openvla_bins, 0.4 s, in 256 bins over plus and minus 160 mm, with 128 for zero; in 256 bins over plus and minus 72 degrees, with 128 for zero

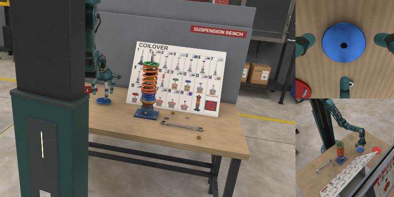R -265 -29 1709, -9 93 37, -65 23 -73, 100, tips 0 -58 152, 51 29 153, -51 29 153. Base. Camera 692, 9 -92 -37

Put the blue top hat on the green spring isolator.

125 153 138 128 128 128 174 128 128 128 128 128 128 128 128 128 128 128 128
